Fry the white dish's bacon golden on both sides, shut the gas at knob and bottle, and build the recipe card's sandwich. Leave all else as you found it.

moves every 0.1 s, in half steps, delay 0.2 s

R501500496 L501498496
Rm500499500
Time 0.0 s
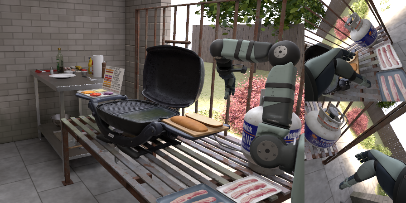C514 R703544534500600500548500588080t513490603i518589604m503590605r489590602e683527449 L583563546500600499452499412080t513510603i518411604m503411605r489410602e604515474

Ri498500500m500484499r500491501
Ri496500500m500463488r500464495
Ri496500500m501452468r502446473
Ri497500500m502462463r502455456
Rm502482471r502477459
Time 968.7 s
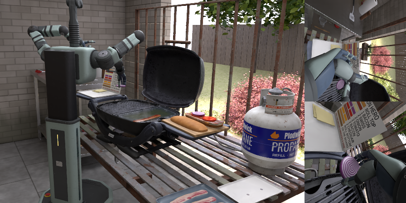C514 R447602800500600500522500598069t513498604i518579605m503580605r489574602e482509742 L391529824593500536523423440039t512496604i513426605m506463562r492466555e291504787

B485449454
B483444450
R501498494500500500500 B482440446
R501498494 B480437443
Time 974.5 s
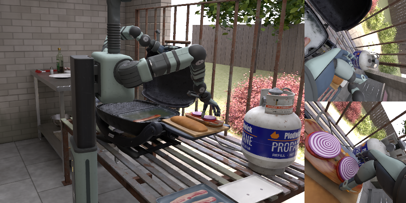C514 R584612638501600501584498555080t513487602i518591603m503591604r489592602e549523569 L538529669591500459474423442039t512496604i513426605m506463562r492466555e440504715

R475460510500484500500m500504498
R459474521500472500500
R450486529500464500500
R446496531500462500500
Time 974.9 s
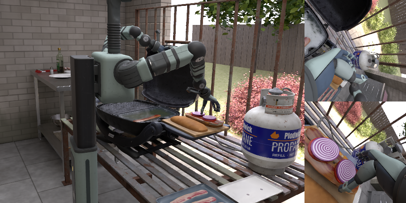C514 R579605640501600502577498564080t513483600i518595601m503596602r489596599e547518567 L538529669591500459474423442039t512496604i513426605m506463562r492466555e440504715

R444500532500462500500
R444498530500462500500
R444498530500462500500
R444498530500462500500
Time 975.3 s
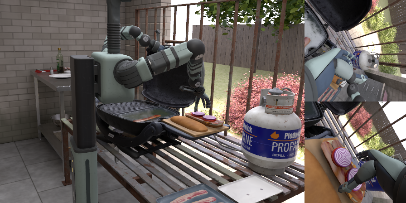C514 R569605647501600502558498581080t513483600i518595601m503596602r489596599e547516569 L538529669591500459474423442039t512496604i513426605m506463562r492466555e440504715

R444498532500462500500
R446498531502462500500
R446498531502462500500
R446498529500462500500
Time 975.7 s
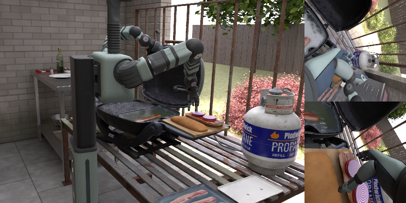C514 R556604655501600502529498596080t513483600i518595601m503596602r489596599e546516572 L538529669591500459474423442039t512496604i513426605m506463562r492466555e440504715

R444498530500462502500
R444498530500462502500e496512525
R446498529500462500500e495512529
R448498529500464500500
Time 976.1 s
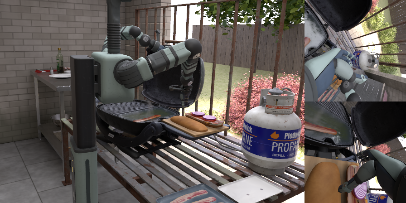C514 R544604662500600502500498600080t513483600i518595601m503596602r489596599e544517578 L538529669591500459474423442039t512496604i513426605m506463562r492466555e440504715

R457498523502470500500
R468498516502478500500
R485498505500490500500
hold
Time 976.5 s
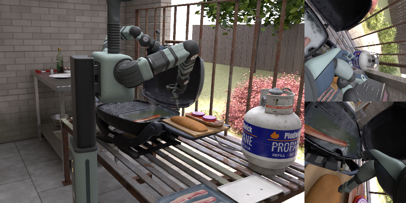C514 R535604668500600502477498597080t513483600i518595601m503596602r489596599e543518583 L538529669591500459474423442039t512496604i513426605m506463562r492466555e440504715

hold
R500498498
hold
B500503501
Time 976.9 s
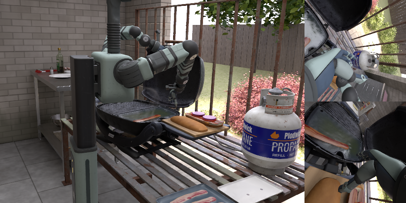C514 R535604668499600502476498597080t513483600i518595601m503596602r489596599e542518584 L538529669591500459474423442039t512496604i513426605m506463562r492466555e440504715

B500507503
B501512504
B501516506
B502521508
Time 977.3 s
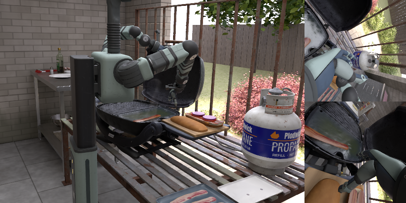C514 R533604671499600502476498597080t513483600i518595601m503596602r489596599e541518587 L536529672592500460474423441039t512496604i513426605m506463562r492466555e439504717

R498500500 B502526510
B502530511
B502534512
B502538514
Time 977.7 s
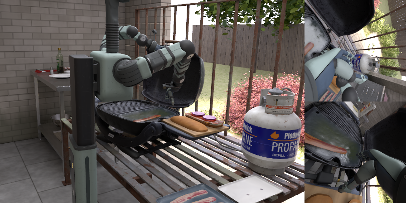C514 R528604682499600502473498596080t513483600i518595601m503596602r489596599e538519600 L532529683593500462476423441039t512496604i513426605m506463562r492466555e432504727

B502543516
B502546517
B503549518
B503552519
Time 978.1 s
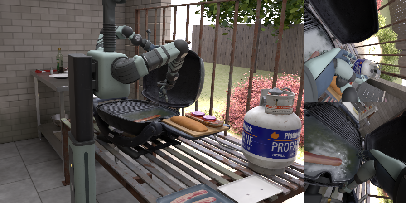C514 R518604702499600502469498595080t513483600i518595601m503596602r489596599e531519622 L521529703594500466478423440039t512496604i513426605m506463562r492466555e419504744

B503555520
B503557521
B503559522
B503561523
